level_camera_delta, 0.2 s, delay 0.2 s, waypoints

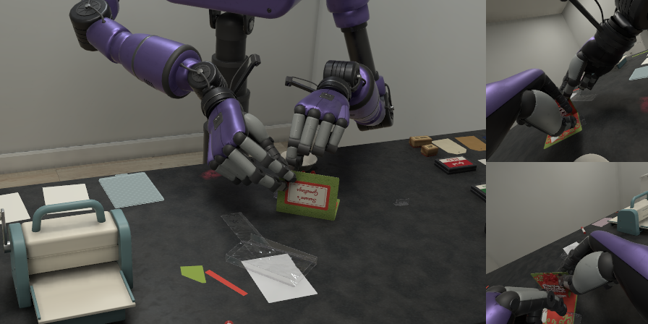R 140 782 1559, 76 57 -31, -33 -8 -94, 0, tips 27 70 217, 41 90 219, 10 92 219, -17 75 98, -39 73 89. L 166 808 1657, -28 82 -50, 19 56 81, 1, tips 26 -62 217, 28 -102 219, 11 -76 123, -17 -72 109, -39 -69 99. Camera 875, 2 43 90, 100 -6 0

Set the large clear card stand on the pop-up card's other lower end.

R501501500501500500500t503522492i497489496m499490495r499500500l501500501 L562497531494546470501t500501500i500500500m500500505r499500505l501500504
